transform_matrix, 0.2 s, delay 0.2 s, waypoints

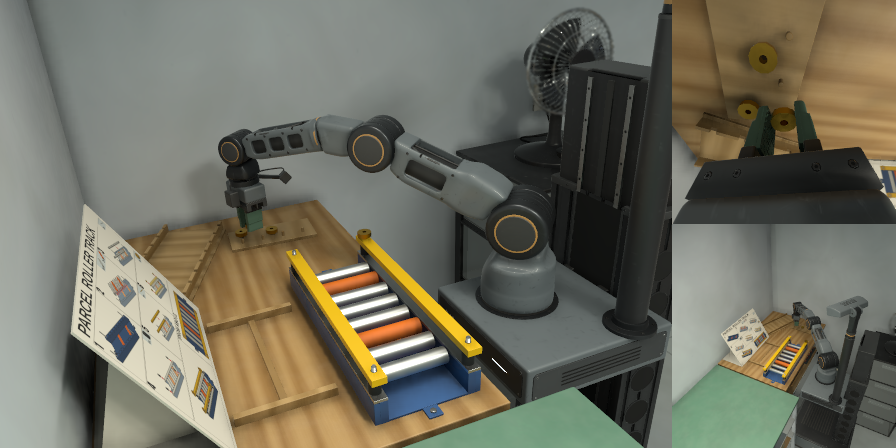R 492 -445 60, -1 1 -100, -28 96 1, 27. Base. Camera 691 813 616, -28 -86 -42, -94 34 -8
matrix: -0.959 -0.282 -0.006 0.492 -0.282 0.959 0.006 -0.445 0.004 0.008 -1.000 0.060; gripper: 0.027
base: 0.000 0.000 0.000

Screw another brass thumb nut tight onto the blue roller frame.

matrix: -0.873 -0.489 -0.007 0.488 -0.489 0.873 0.004 -0.418 0.004 0.007 -1.000 0.101; gripper: 0.000
